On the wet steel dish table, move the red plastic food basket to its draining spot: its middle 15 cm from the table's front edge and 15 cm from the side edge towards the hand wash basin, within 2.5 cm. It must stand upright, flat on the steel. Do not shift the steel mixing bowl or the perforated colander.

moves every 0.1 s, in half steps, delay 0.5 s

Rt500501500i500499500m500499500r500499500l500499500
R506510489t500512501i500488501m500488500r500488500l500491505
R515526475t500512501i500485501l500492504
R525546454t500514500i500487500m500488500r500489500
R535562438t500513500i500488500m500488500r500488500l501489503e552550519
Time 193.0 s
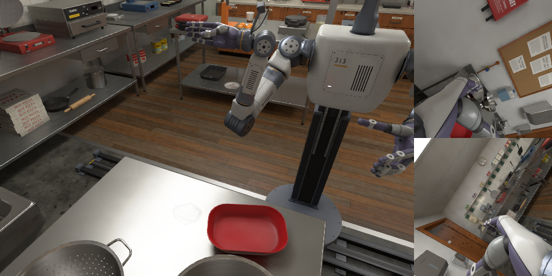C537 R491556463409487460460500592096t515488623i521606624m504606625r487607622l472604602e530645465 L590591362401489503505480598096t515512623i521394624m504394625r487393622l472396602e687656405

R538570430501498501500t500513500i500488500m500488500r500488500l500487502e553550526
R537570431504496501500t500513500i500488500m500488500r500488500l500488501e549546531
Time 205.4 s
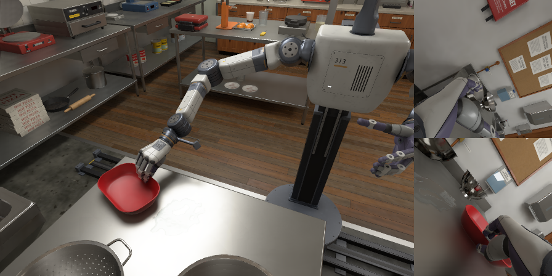C537 R445664407457583466464449422002t516538624i520557626m504553625r488549622l472551609e502615518 L590591362401489503505480598096t515512623i521394624m504394625r487393622l472396602e687656405

R547434538l502505499
R554436545
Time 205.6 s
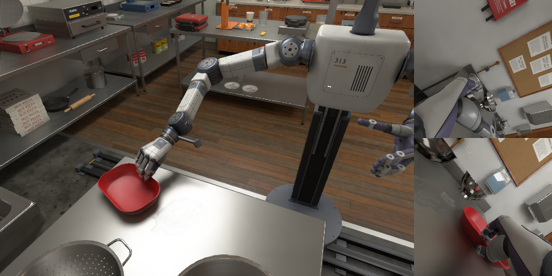C537 R446661408457583466464449422014t515532624i520563626m504558625r487557623l471558609e502612520 L590591362401489503505480598096t515512623i521394624m504394625r487393622l472396602e687656405

R557448548
R552462542
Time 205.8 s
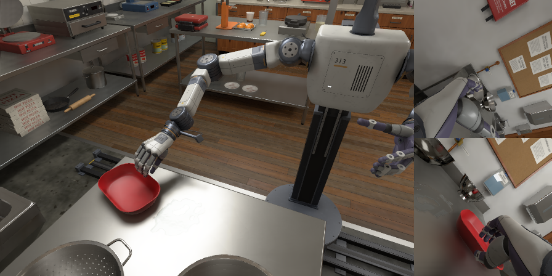C537 R449655410457583466464449422035t515522624i520572626m504571625r488570622l471570610e501608523 L590591362401489503505480598096t515512623i521394624m504394625r487393622l472396602e687656405

R542476532
R522488517
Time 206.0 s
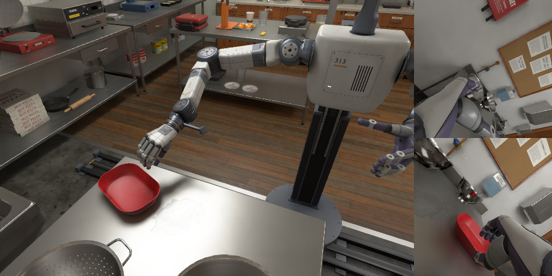C537 R453648414457583465464449422036t515522624i521573626m504572625r488572621l472574609e501600528 L590591362401489503505480598096t515512623i521394624m504394625r487393622l472396602e687656405

R507496507
hold
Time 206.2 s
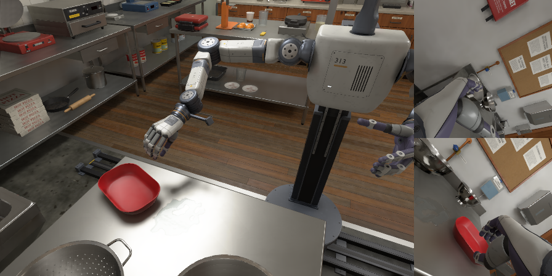C537 R459642419456583465464449422036t515522624i521573626m504572625r488573621l473575609e502590533 L590591362401489503505480598096t515512623i521394624m504394625r487393622l472396602e687656405

hold
hold
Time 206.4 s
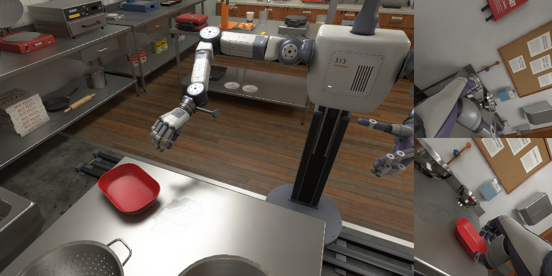C537 R464639422456583465464449422036t515522624i521573626m504572625r488573621l473575609e503583536 L590591362401489503505480598096t515512623i521394624m504394625r487393622l472396602e687656405

hold
hold
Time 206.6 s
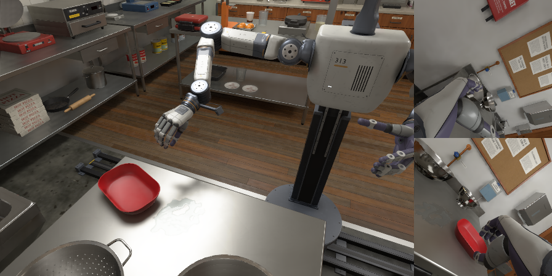C537 R465638423457583465464449422036t515522624i521573626m504572625r488573621l473575609e504581536 L590591362401489503505480598096t515512623i521394624m504394625r487393622l472396602e687656405

hold
hold
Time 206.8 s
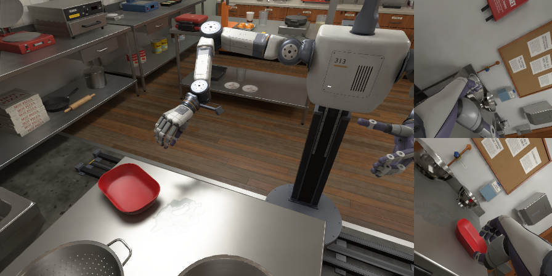C537 R465639423457583466464449422036t515522624i521573626m504572625r488573621l473575609e504581536 L590591362401489503505480598096t515512623i521394624m504394625r487393622l472396602e687656405

hold
hold
